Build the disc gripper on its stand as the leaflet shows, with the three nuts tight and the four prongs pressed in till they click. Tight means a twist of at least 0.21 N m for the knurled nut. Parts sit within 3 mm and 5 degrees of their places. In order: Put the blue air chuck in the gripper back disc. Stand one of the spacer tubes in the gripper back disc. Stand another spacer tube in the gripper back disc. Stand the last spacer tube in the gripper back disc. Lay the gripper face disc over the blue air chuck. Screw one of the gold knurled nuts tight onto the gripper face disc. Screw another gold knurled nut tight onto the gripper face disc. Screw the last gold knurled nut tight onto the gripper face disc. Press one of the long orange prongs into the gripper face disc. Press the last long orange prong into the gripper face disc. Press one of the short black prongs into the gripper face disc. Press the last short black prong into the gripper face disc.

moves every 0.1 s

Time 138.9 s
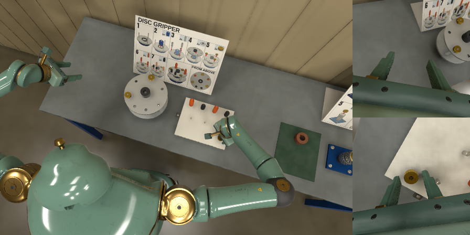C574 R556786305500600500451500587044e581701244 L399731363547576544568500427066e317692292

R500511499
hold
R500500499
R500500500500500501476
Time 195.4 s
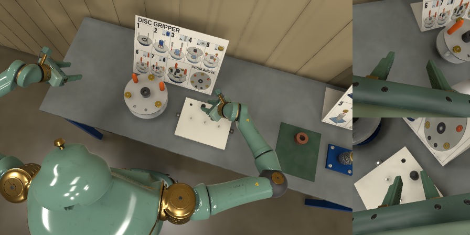C574 R539772340455579542567499574038e580708250 L399731363547576544568500427066e317691292

R505504498
hold
hold
hold
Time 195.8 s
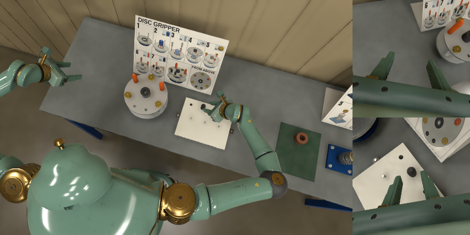C574 R540773340455579542567499574038e580708250 L398731363547576544568500427066e317691292

R497505502
R493511505
R490518508
R489522509499500501500
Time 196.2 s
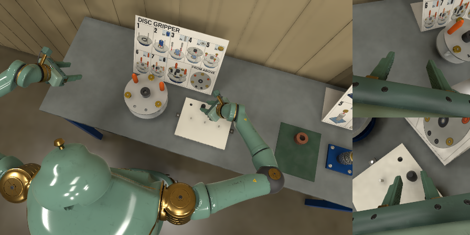C574 R537779343455579541567500574038e579711253 L398731363547576544568500427066e317691292

R491520507
R495514504e497504509
R498507501
R500502500
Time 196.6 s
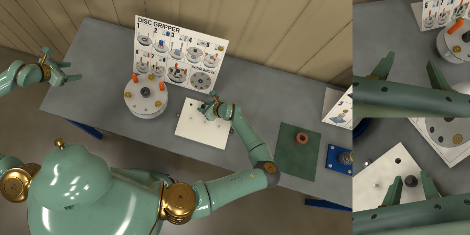C574 R535785345454579541567501574038e577713258 L398731363547576544568500427066e317692292

hold
R500500499500500499474
hold
R500499500
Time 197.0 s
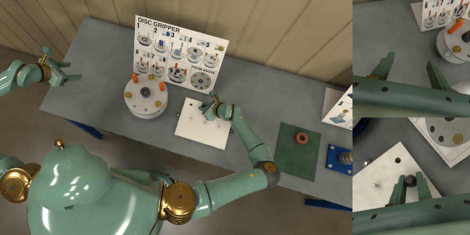C574 R535785345455580541567500574021e577713258 L398731363547576544568500427066e317692292

hold
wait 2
R500490499
R497481499
R483474497500497500500
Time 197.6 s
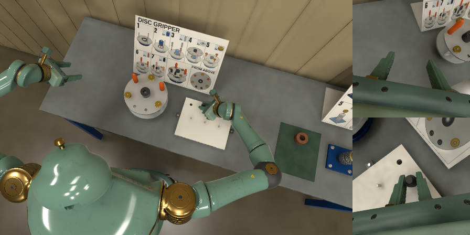C574 R534781344455580541567500574021e578712257 L399731363547576544568500427066e317692292

R469470496500495500500
R461469495500494500500
R459469494500494500500
R459470493500494500500
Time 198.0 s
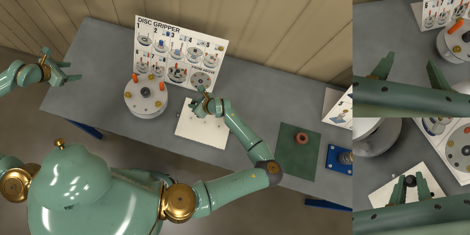C574 R519768342452580537561500579021e578708259 L398731363547576544568500427066e317692292

R459470493500494501500
R457472494499494501500e493491520
R456475494499493500500
R455479493500493500500
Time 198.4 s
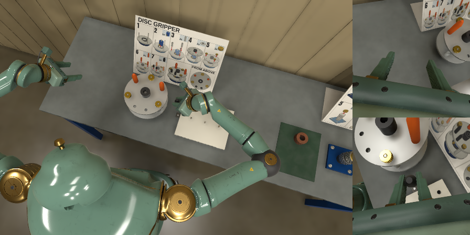C574 R500756340449580532553500585021e575705268 L398731363547576544568500427066e317691292

R453483492500494500500
R451487492500494500500
R450493492500493500500
R451498493500493500500
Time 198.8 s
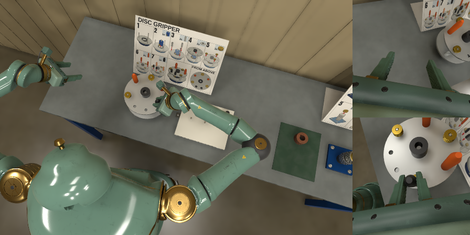C574 R478750337446580526545501590021e567704281 L398731363547576544568500427066e317691292

R454501493500494500500e475499530
R464502494500496500500
R476502495500497500500
R488501497
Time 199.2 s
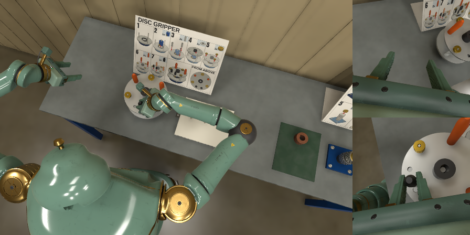C574 R462751335445581522538501592021e558704292 L398731363547576544568500427066e317691292

hold
hold
hold
hold
hold
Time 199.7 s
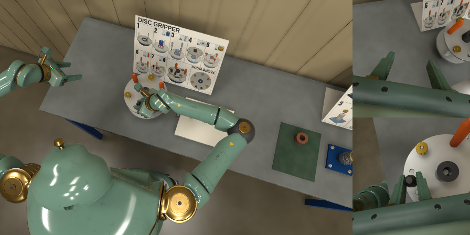C574 R461751334445581522538501593021e557704293 L398731363547576544568500427066e317691292

R493502503501500501500
R486505505
R484508506
R486509505501500500500
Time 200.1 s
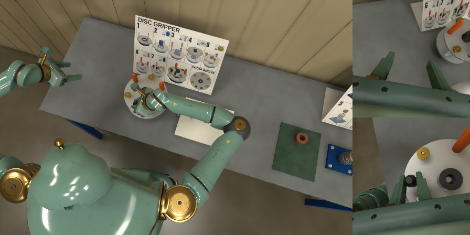C574 R456753336444580522538501593021e553706296 L398731363547576544568500427066e317691292

R492507502
R498505500
R500505500
R500506499
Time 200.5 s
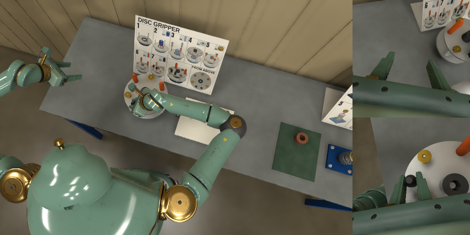C574 R454756337444580523538500593021e551708297 L398731363547576544568500427066e317691292

R500506499
R499508500
R498507501
R498509500
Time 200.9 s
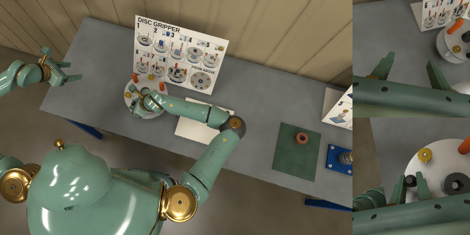C574 R454758337444580523538500593021e551709297 L399731363547576544568500427066e317691292

R498510501
hold
hold
R498506500
R499503500
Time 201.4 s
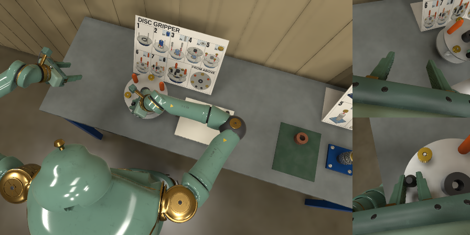C574 R454759337444580523538500593021e551710297 L399731363547576544568500427066e317691292

R500500500
R501497500
hold
R500496499
hold
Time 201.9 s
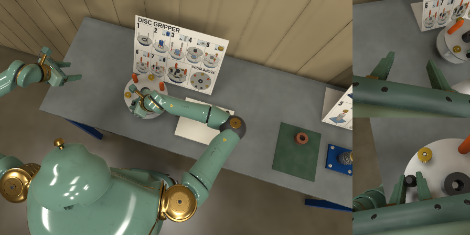C574 R454759337444580523538500593021e551710297 L398731363547576544568500427066e317691292

hold
R501496499500500500517
hold
R501499499
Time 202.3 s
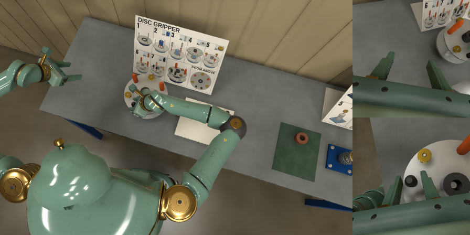C574 R454757337444579524538499593038e552709297 L398731363547576544568500427066e317691292

hold
R500500500
R501491499499502500500
R503480499500504500500
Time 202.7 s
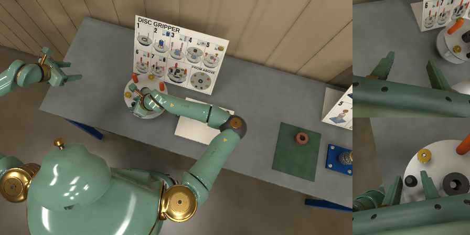C574 R454756337444580523539500592038e552708297 L398731363547576544568500427066e317691292

R512470500500507500500
R523465500500510500500
R537478498500510500500
R547496497500509500500
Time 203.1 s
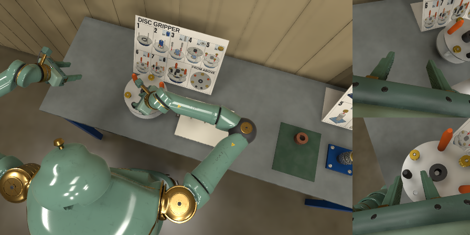C574 R464744337448579531551500586038e559702290 L398731363547576544568500427066e317691292

R551509497499509500500e532500463
R551514497499508500500
R551515497500508500500
R551516496500508499500
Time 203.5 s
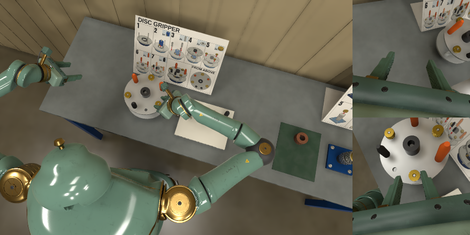C574 R487749336452579537561500579038e572703273 L398731363547576544568500427066e317691292

R551516496500508499500
R551516496500508500500
R550516497500508500500
R551516497499508500500
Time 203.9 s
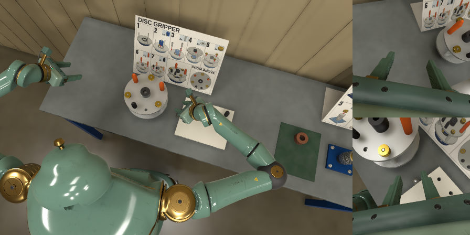C574 R510756334457579543571500571038e579704255 L398731363547576544568500427066e317691292

R550515497499507500500
R551515497500507499500
R551515497500508499500
R551516496500508500500
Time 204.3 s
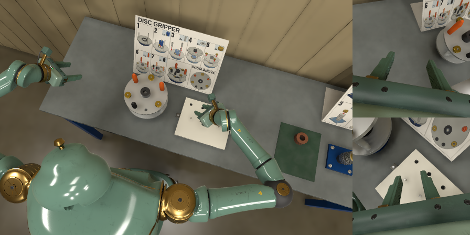C574 R532763332462580547578500562038e582704242 L398731363547576544568500427066e317691292

R551516496500508500500
R550515497500508500500
R550515497500508499500
R548515497500508499500
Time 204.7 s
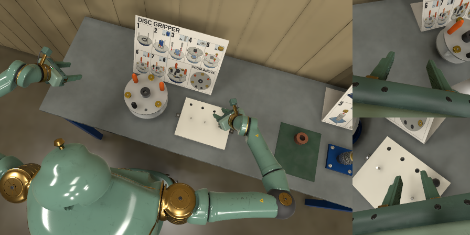C574 R555770331468579552585500552038e582703235 L398731363547576544568500427066e317691292

R538511497500506500500
R526507498500504500500
R513503499
hold
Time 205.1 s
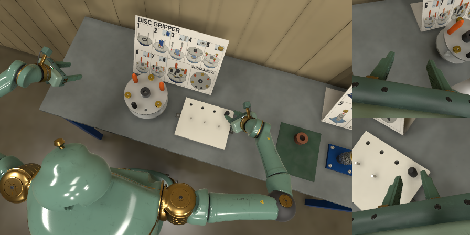C574 R567773330471579554588500547038e582703233 L399731363547576544568500427066e317691292

R500500500
hold
R500501500
R498505502
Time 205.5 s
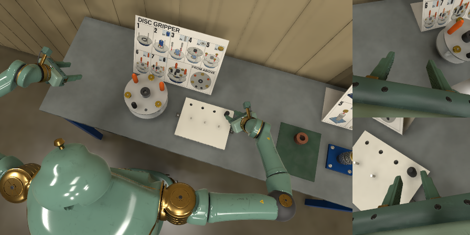C574 R567774330472579554588500547038e582703233 L398731363547576544568500427066e317691292

R496511506
R494518511
R494522513
R495519510
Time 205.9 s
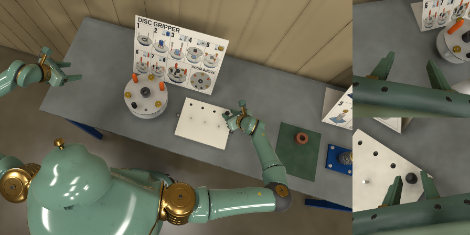C574 R565782335471580553588500547038e581706240 L398731363547576544568500427066e317691292

R497513505e499503511
R498507501
hold
R500500499
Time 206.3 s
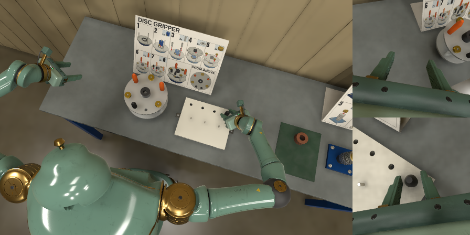C574 R564785336472580554588500547038e581707243 L398731363547576544568500427066e317691292

R500500500500500500474
R500500500
hold
hold
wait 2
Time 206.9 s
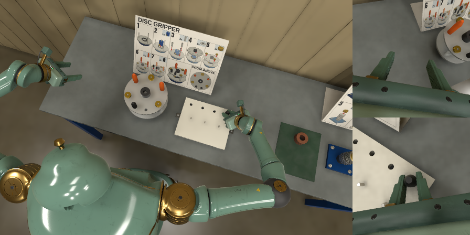C574 R564785336472580554588500547021e581707243 L398731363547576544568500427066e317691292

R499490499
R496481499
R480478498499496500500
R463479498499491500500
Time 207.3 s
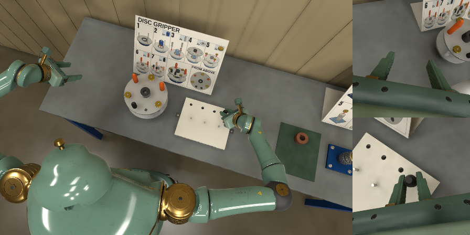C574 R558778335470580552586500550021e582705241 L399731363547576544568500427066e317691292

R455480498500489500500
R452481497500489500500
R452482496500489500500
R452482496500489501500
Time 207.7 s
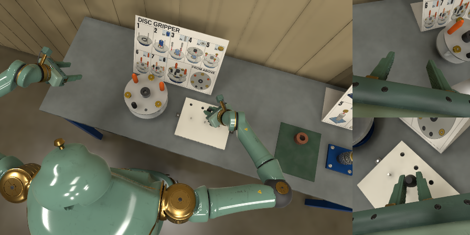C574 R537770334462580546577500564021e581705243 L398731363547576544568500427066e317691292

R452482496500489501500
R451482496500489500500
R451483496500489500500e496497523
R451484496499489500500
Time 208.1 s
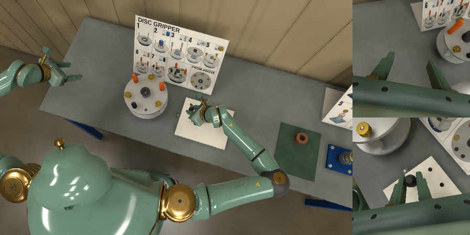C574 R515762333455580539565500576021e580705251 L398731363547576544568500427066e317691292

R451485497499489500500
R451486496500489501500
R451487496500489501500
R451488496500489500500
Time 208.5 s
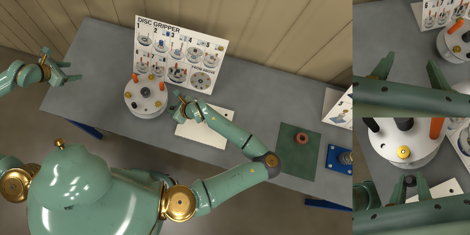C574 R493757332449580530551501586021e576705265 L399731363547576544568500427066e317691292

R451488496500489500500e482496537
R454489496500490500500e481495535
R465492497500493500500e483497527
R476494498500495501500
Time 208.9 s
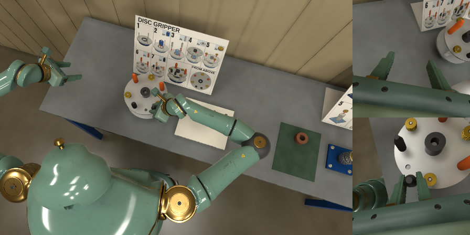C574 R475752331446581523540501592021e568703280 L398731364547576544568500427066e317692292

R488496498500497501500
hold
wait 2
R500500500
R499500500
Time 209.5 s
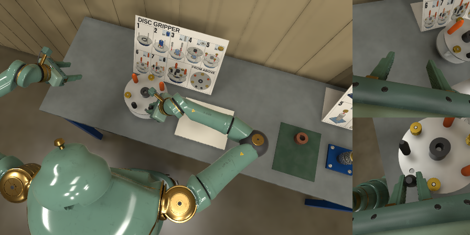C574 R473752330445580522538501592021e566703282 L398731363547576544568500427066e317691292

R493502503501500500500
R487504505
R484507505
R486508505
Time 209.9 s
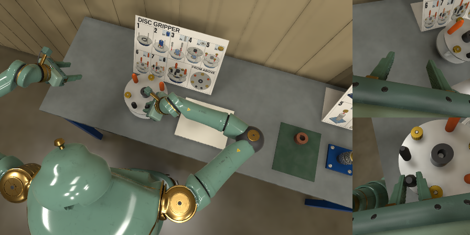C574 R469754332445580522538500593021e563704286 L398731363547576544568500427066e317691292

R492507503501500501500
R498505500
R500505499
R500505499
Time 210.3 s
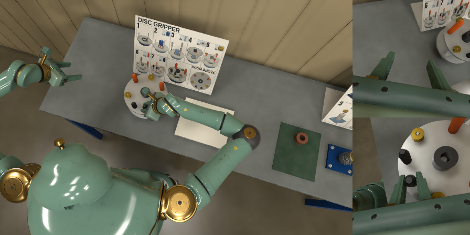C574 R467757333444580523538500593021e562706288 L399731363547576544568500427066e317691292

R500506500
R500507500
R499507500
R498509501
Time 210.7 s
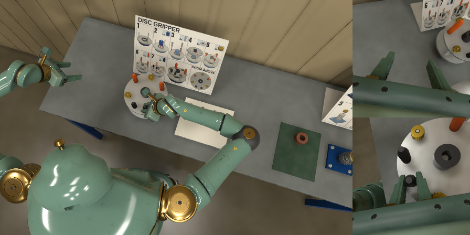C574 R467759333444579524538499593021e562708288 L399731363547576544568500427066e317691292

R498510501
hold
hold
R499506500
R499503500
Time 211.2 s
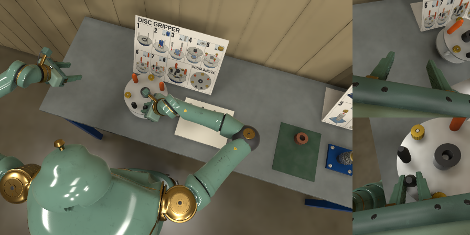C574 R467759333444579523538500593021e562708288 L398731363547576544568500427066e317692292

R500500500
R501498500
R501497500
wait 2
R501497500500500499517
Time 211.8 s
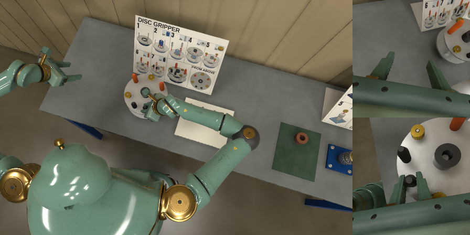C574 R467759333444580523538500593021e562708288 L398731363547576544568500427066e317691292

hold
R500499499499500500500
R500500499
R504498499500501500503
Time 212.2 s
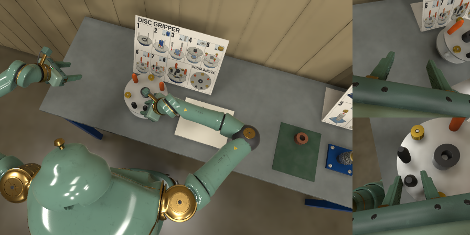C574 R467758333444580523538500593038e562707288 L398731363547576544568500427066e317691292

R510494497
R520489495500502500505
R531484493500504501500
R538481492500505501505
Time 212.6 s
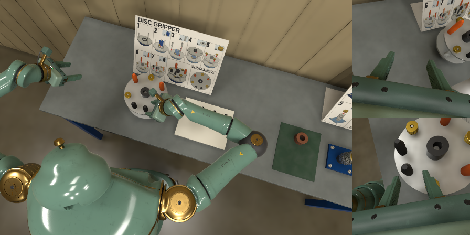C574 R476754331445579525542500591046e568705280 L398731364547576544568500427066e317691292

R540479492500505501500
R541479492500505501504
R541480492500505501500
R542481492500505501503
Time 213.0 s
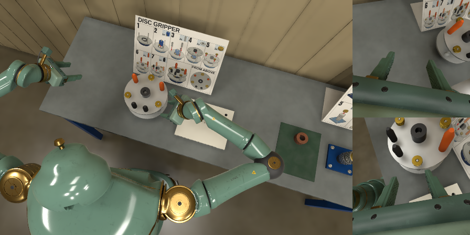C574 R494745328446578530549500587055e577701262 L398731363547576544568500427066e317691292

R543482492501504501500
R543483491500504500500
R543483491500505500500
R543484492500505501500
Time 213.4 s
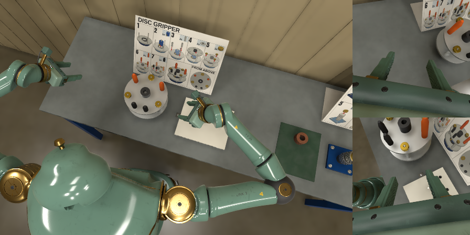C574 R513737323447577535555500584058e581699244 L398731363547576544568500427066e317691292

R542486493500505501500
R536489494500504500503
R526492495500503500500
R515495497
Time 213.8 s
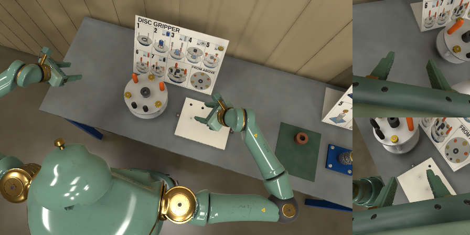C574 R528732320449577539560500580061e582698232 L398731363547576544568500427066e317691292

R506498499
hold
hold
hold
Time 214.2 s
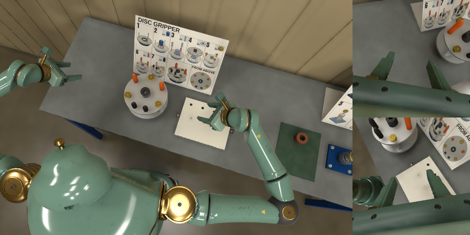C574 R530731320449577539560500580061e582698231 L398731363547576544568500427066e317691292

hold
hold
hold
hold
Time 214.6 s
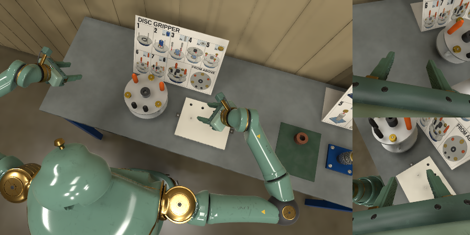C574 R530731320449577539560500580061e582698231 L398731363547576544568500427066e317691292

hold
hold
hold
hold
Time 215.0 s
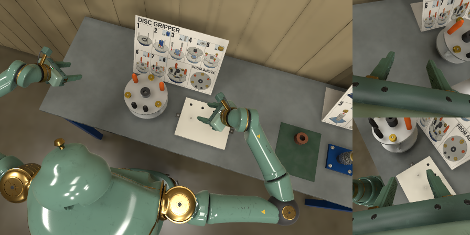C574 R530731320449577539560500580061e582698231 L398731363547576544568500427066e317691292

done
